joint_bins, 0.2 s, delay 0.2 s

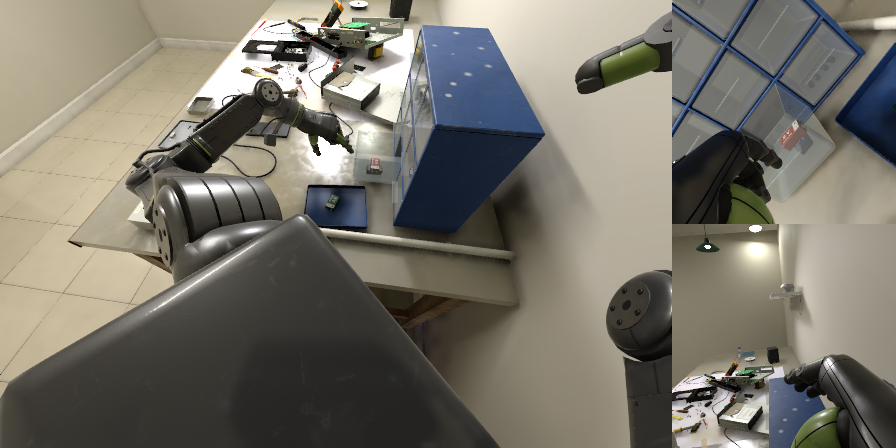R joints 80 -16 -16 128 46 -115 76, 292 92 1243, 1 81 -59, 87 29 41, 96, tips 15 -12 123, 21 106 124, 4 106 125, -13 107 122, -28 104 102. L joints -32 59 43 99 108 -64 -72, 375 483 821, 36 -5 -93, -62 73 -28, 61, tips 15 5 124, 15 -98 125, 6 -44 74, -10 -40 66, -21 -39 60. Torso joints 318. Camera 62 58 1271, 31 42 -85, 80 -60 0

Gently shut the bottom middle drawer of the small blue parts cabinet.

128 128 128 128 128 128 128 255 128 128 128 128 128 128 128 128 128 128 128 128 128 128 128 137 135 110 132 124 141 138 161 128 128 128 128 128 128 128 128 128 128 128 128 128 128 128 128
